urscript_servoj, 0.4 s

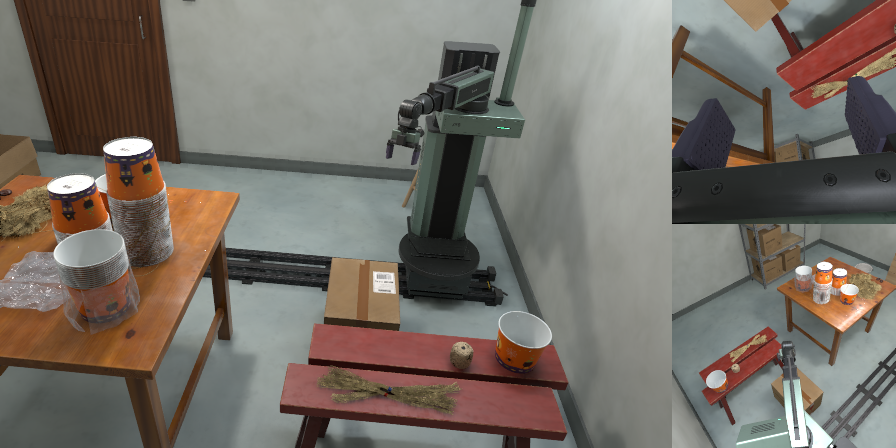R joints 38 56 43 5 -77 -10, 487 -318 992, 23 -7 -97, 47 88 4, 94. Torso joints 700. Base. Camera 2224 -491 1797, -84 -3 -54, -7 100 5
servoj([0.6557, 0.056, 0.043, 0.0831, -1.3422, -0.1705])
rq_move(0)
set_torso([0.700])
set_base([0.000, 0.000, 0.0000])

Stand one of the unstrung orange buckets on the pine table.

servoj([0.4692, 0.056, 0.043, 0.1587, -1.1785, 0.3315])
